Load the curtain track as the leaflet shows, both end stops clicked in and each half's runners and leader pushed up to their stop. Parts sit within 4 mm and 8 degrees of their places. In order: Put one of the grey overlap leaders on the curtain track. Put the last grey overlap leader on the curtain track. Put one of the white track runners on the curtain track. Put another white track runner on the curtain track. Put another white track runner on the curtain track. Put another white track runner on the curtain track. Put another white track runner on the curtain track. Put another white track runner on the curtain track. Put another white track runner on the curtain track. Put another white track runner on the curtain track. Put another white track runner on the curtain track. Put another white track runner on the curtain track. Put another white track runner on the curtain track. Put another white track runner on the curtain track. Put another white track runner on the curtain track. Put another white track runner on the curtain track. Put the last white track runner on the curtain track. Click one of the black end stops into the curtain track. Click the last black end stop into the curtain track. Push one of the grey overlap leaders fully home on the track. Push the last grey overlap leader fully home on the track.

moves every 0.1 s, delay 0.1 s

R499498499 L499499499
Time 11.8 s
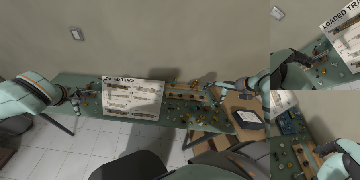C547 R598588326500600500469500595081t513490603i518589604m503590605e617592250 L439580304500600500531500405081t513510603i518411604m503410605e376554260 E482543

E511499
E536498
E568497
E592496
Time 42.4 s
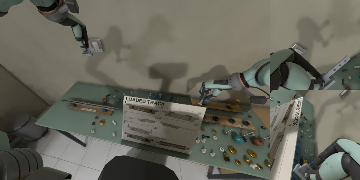C546 R572582317499600500425499566000t513531605i514544606m505538553e625553242 L447532340499600499497499400000t513467604i514454605m505462553e382518288 E511541

hold
hold
hold
hold
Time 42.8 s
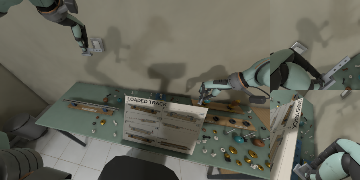C546 R572581317500600500425500566000t513531605i514544606m505538553e628553242 L447533340500600499497499400000t513467604i514454605m505462553e385518287 E511541

L500505498
L498514499
L497527499
L498539500
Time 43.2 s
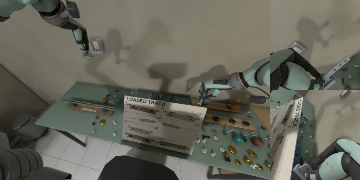C546 R572582317500600500425500566000t513531605i514544606m505538553e627553242 L447537340500600500497500400000t513467604i514454605m505462553e382520286 E511541

L499549500
L499554499
L499551498501500500500
L499544499
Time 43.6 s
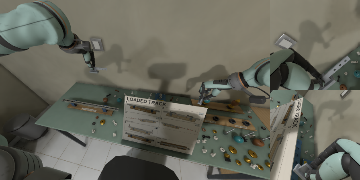C546 R572582317500600500425500566000t513531605i514544606m505538553e628553242 L446557340500600499497499400000t513467604i514454605m505462553e379526285 E511541

L499531499
L500517499
L500507499
hold
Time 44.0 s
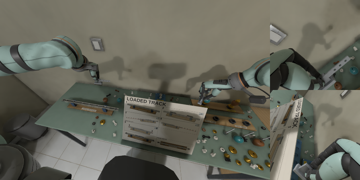C546 R572581317500600500425500566000t513531605i514544606m505538553e628553242 L446572340500600500497500400000t513467604i514454605m505462553e377530285 E511541

hold
hold
L500500496500504500500
L500503492500508500500
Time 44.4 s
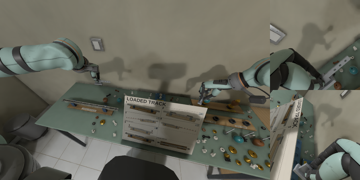C546 R572582317500600500425500566000t513531605i514544606m505538553e627553242 L446573340500600500495500400000t513467604i514454605m505462553e377530284 E511541

L500507487500515501500
L501511481499522501500
L502515477499528501500
L502516475499531501500
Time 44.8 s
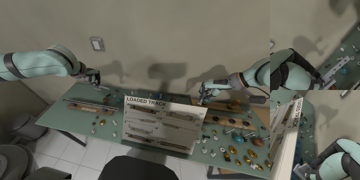C546 R572581317500600500425500566000t513531605i514544606m505538553e628553242 L447578333498600500464499407000t513467604i514454605m505462553e373530277 E511541

L502517476499533501500
L503517478498533501500
L504518480498533501500
L504518482498533501500
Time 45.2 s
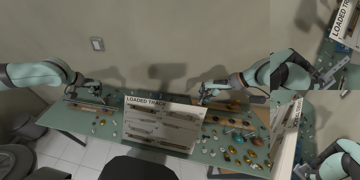C546 R572581317500600500425500566000t513531605i514544606m505538553e628553242 L448587323495600499424496435000t513467604i514454605m505462553e370530271 E511541

L504517484498533501500
L505517487497533501500
L506518490497533501500
L506518492498533502500
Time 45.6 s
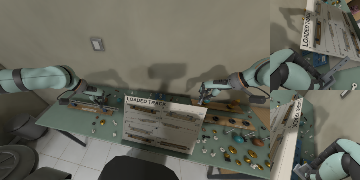C546 R572581317500600500425500566000t513531605i514544606m505538553e628553242 L450595318493600498402493479000t513467604i514454605m505462553e371534276 E511541

L507517496498533502500e509519527
L508517499497533501500e514521531
L508517502497533501500
L509518505497533501500
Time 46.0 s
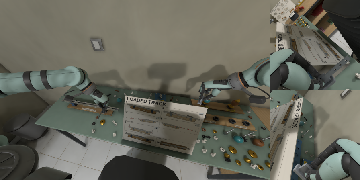C546 R572581317500600500425500566000t513531605i514544606m505538553e628553242 L454603317491600498405492529000t513467604i514454605m505462553e377544288 E511541

L510517509497533501500
L510517511497533502500
L510517514497532502500
L511517516497532501500
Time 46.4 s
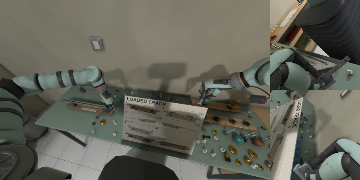C546 R572581317500600500425500566000t513531605i514544606m505538553e628553242 L457610321488599498427493568000t513467604i514454605m505462553e386552299 E511541

L512517519497532501500
L512518521496532502500
L512518523496532502500
L512517524497532501500
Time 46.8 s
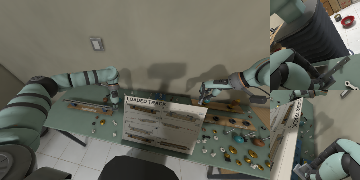C546 R572581316500600500425500566000t513531605i514544606m505538553e627553241 L463620332486599497474500597000t513467604i514454605m505462553e410561314 E511541

L511516522497529501500
L509517519497524501500
L506523513499517501500
L503527508500511501500
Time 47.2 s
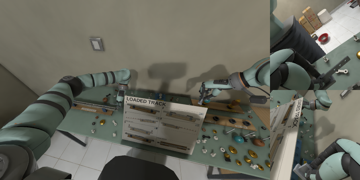C546 R572581316500600500425500566000t513531605i514544606m505538553e627553241 L467629340484599496510505599000t513467604i514454605m505462553e429567318 E511541

L500526503
L498521500
L498512500
L499503499
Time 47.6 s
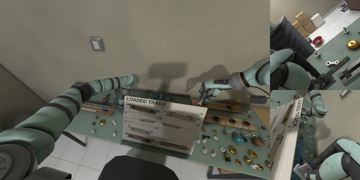C546 R572581316500600500425500566000t513531605i514544606m505538553e627553241 L468639341483599497515506599000t513467604i514454605m505462553e434573317 E511541

hold
L499498499501500500500
hold
hold
